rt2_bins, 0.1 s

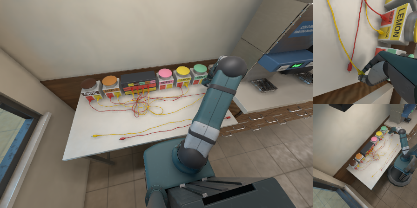R 544 -431 76, -9 -70 -71, 72 44 -53, 0, tips 16 37 124, 15 60 125, 6 45 63. Base. Head -12 55. Camera 11 158 733, 56 -12 -82, -21 -98 0

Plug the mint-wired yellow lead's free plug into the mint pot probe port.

0 134 125 123 122 137 148 255 128 128 128 128 128 128 128 128 128 128 128 128 128 128
